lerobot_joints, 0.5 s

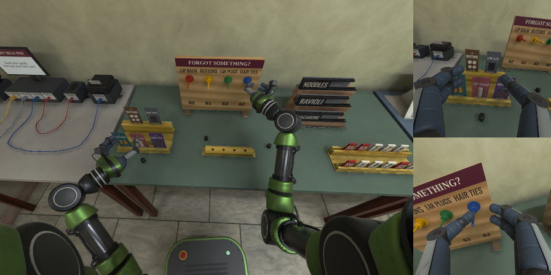R joints 11 11 117 57 -56 65, 702 -247 238, 98 -10 -19, -13 -97 -21, 26, tips 0 -22 145, 12 21 146, -12 21 146. L joints 38 -17 137 80 -88 37, 486 281 182, 98 -8 -17, -9 -100 0, 63, tips 0 41 146, 12 -40 147, -12 -40 147. Torso joints 506. Base. Head -3 54. Camera 106 -3 703, 59 -3 -81, -5 -100 0
{"right_j1.pos": 10.6, "right_j2.pos": 10.5, "right_j3.pos": 117.3, "right_j4.pos": 56.9, "right_j5.pos": -55.9, "right_j6.pos": 64.8, "right_grip.pos": 21, "right_thumb_x.pos": 0.0, "right_thumb_y.pos": -22.2, "right_thumb_z.pos": 145.2, "right_index_x.pos": 11.5, "right_index_y.pos": 21.1, "right_index_z.pos": 146.4, "right_middle_x.pos": -11.5, "right_middle_y.pos": 20.7, "right_middle_z.pos": 146.0, "left_j1.pos": 38.0, "left_j2.pos": -16.7, "left_j3.pos": 137.4, "left_j4.pos": 80.1, "left_j5.pos": -88.2, "left_j6.pos": 37.5, "left_grip.pos": 50, "left_thumb_x.pos": 0.0, "left_thumb_y.pos": 40.8, "left_thumb_z.pos": 145.6, "left_index_x.pos": 11.5, "left_index_y.pos": -39.7, "left_index_z.pos": 146.8, "left_middle_x.pos": -11.5, "left_middle_y.pos": -39.7, "left_middle_z.pos": 146.8, "t1.pos": 506.5, "forward.pos": 0.0, "left.pos": 0.0, "turn_left.pos": 0.0, "pan.pos": -2.7, "tilt.pos": 53.8}

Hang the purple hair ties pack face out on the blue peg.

{"right_j1.pos": 23.4, "right_j2.pos": 12.9, "right_j3.pos": 128.7, "right_j4.pos": 57.2, "right_j5.pos": -88.3, "right_j6.pos": 81.2, "right_grip.pos": 21, "right_thumb_x.pos": 0.0, "right_thumb_y.pos": -22.0, "right_thumb_z.pos": 145.2, "right_index_x.pos": 11.5, "right_index_y.pos": 20.9, "right_index_z.pos": 146.4, "right_middle_x.pos": -11.5, "right_middle_y.pos": 20.6, "right_middle_z.pos": 146.0, "left_j1.pos": 27.3, "left_j2.pos": -19.2, "left_j3.pos": 131.8, "left_j4.pos": 79.0, "left_j5.pos": -76.5, "left_j6.pos": 28.7, "left_grip.pos": 51, "left_thumb_x.pos": 0.0, "left_thumb_y.pos": 40.6, "left_thumb_z.pos": 146.0, "left_index_x.pos": 11.5, "left_index_y.pos": -40.1, "left_index_z.pos": 146.9, "left_middle_x.pos": -11.5, "left_middle_y.pos": -40.1, "left_middle_z.pos": 146.9, "t1.pos": 506.4, "forward.pos": 0.1, "left.pos": 0.0, "turn_left.pos": 0.0, "pan.pos": -2.8, "tilt.pos": 53.8}
